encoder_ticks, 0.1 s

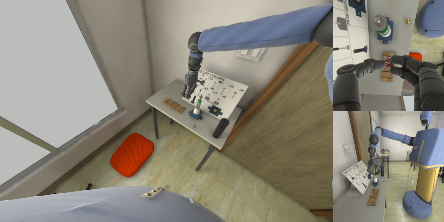R joints 108 12 -113 92 -71 16 12, 789 55 183, 0 0 -100, -92 39 0, 10, tips 0 -18 159, 15 14 160, -15 15 160. Torso joints 662. Base. Camera 134 20 717, 64 20 -74, 30 -95 0
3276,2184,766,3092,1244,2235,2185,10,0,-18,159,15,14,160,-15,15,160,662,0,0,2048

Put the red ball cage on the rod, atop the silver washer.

3321,2216,738,3130,1259,2266,2184,0,0,-12,156,15,10,158,-15,9,157,663,0,0,2048
